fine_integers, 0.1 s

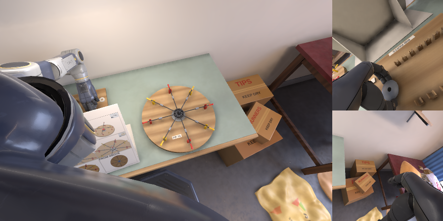R 362 -401 1252, 0 0 -100, 100 0 0, 96, tips 15 -12 123, 21 106 124, 4 106 125, -13 107 122, -28 104 102. L 295 538 806, 0 0 -100, 74 67 0, 42, tips 15 -19 124, 24 -76 125, 6 -76 125, -10 -40 60, -21 -39 54. Base. Head 25 62. Camera 90 27 1505, 42 20 -88, 42 -91 0
36236,-40088,125250,-22196,-22188,-5,9600,1494,-1206,12305,2111,10566,12424,395,10633,12532,-1255,10669,12162,-2814,10437,10222,29522,53786,80649,12706,28720,31,4184,1513,-1886,12407,2395,-7577,12534,627,-7563,12454,-978,-4019,5971,-2088,-3935,5408,0,0,0,4388,10813

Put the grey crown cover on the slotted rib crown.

36267,-40036,125257,-22201,-22194,-13,9600,1492,-1200,12307,2113,10562,12425,393,10631,12533,-1256,10666,12164,-2815,10434,10224,29515,53810,81938,12697,28714,21,2713,1612,-2689,12306,2359,-7168,12512,630,-7256,12388,-985,-4078,5793,-2069,-3930,5304,-6,3,0,4363,10809
